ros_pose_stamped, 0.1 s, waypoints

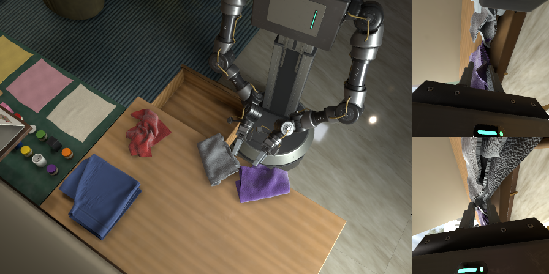R 562 -42 838, 94 1 -35, -35 -2 -94, 25. L 572 68 838, 91 -24 -34, -33 11 -94, 30. Base. Camera 1282 213 2482, -40 -22 -89, -44 90 -3
right_pose: {position: {x: 0.5615, y: -0.0416, z: 0.8383}, orientation: {x: -0.588, y: 0.572, z: -0.407, w: 0.401}}
right_gripper: {position: 0.0254}
left_pose: {position: {x: 0.5717, y: 0.0682, z: 0.8380}, orientation: {x: -0.492, y: 0.655, z: -0.449, w: 0.356}}
left_gripper: {position: 0.0296}
base: {forward: 0.0000, left: 0.0000, turn_left: 0.000}

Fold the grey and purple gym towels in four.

right_pose: {position: {x: 0.5612, y: -0.0412, z: 0.8385}, orientation: {x: -0.588, y: 0.570, z: -0.408, w: 0.403}}
right_gripper: {position: 0.0344}
left_pose: {position: {x: 0.5715, y: 0.0682, z: 0.8378}, orientation: {x: -0.492, y: 0.656, z: -0.448, w: 0.356}}
left_gripper: {position: 0.0336}
base: {forward: 0.0002, left: 0.0000, turn_left: 0.001}
